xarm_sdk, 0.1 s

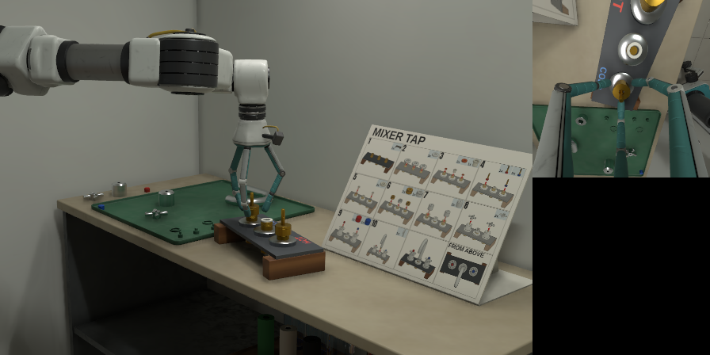R 411 -570 87, 0 0 -100, -56 83 0, 45, tips 0 -29 199, 25 15 199, -25 14 199. Base. Camera -1182 -1190 571, 91 34 -24, 35 -94 1
arm.set_servo_cartesian([410.8, -569.8, 87.2, 179.9, -0.1, -146.1])
arm.set_gripper_position(218)
arm.move_thumb(0.0, -28.7, 198.8)
arm.move_index(25.0, 14.7, 199.4)
arm.move_middle(-25.0, 14.2, 199.1)
base.move(0.0, 0.0, 0.0)

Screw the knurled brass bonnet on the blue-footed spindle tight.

arm.set_servo_cartesian([410.2, -570.2, 87.5, 179.9, -0.1, -108.6])
arm.set_gripper_position(220)
arm.move_thumb(0.0, -28.6, 198.8)
arm.move_index(24.4, 14.7, 199.3)
arm.move_middle(-25.1, 14.4, 199.1)
base.move(0.1, -0.1, 0.0)
